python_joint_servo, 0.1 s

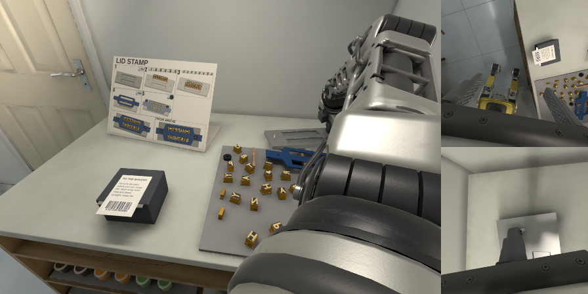R joints -10 110 -66 54 -35 33 -101, 130 -848 897, -5 -46 -89, -68 66 -30, 0. L joints 150 -12 -130 44 -16 106 -135, 403 -43 1275, 0 0 -100, 0 -100 0, 110. Torso joints 388. Base. Head -55 35. Camera 92 -73 1278, 47 -67 -58, -82 -58 0
right.servo_j([-0.169, 1.917, -1.147, 0.941, -0.617, 0.576, -1.766])
right.gripper.move(0.000)
left.servo_j([2.618, -0.213, -2.271, 0.772, -0.279, 1.858, -2.363])
left.gripper.move(0.110)
torso.move(0.388)
base.move(0.000, 0.000, 0.000)
head.move(-0.953, 0.615)

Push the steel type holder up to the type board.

right.servo_j([-0.191, 1.964, -1.193, 1.053, -0.599, 0.561, -1.683])
left.servo_j([2.626, -0.205, -2.270, 0.786, -0.278, 1.853, -2.362])
